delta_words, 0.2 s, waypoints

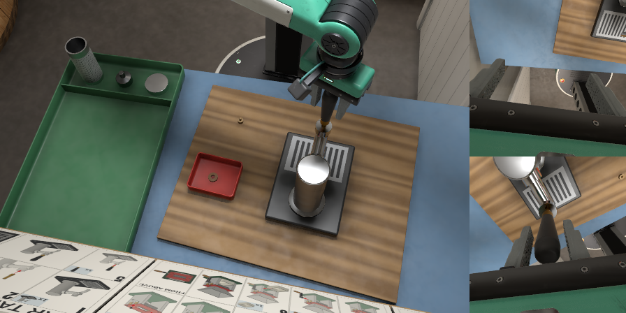R 125 709 449, 0 100 0, -81 0 59, 41. L 389 566 422, 0 100 0, -95 0 30, 110. Camera 1785, -6 89 44, 100 6 0

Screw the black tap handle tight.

R right 0 ccw 29 L right 0 tipaway 0
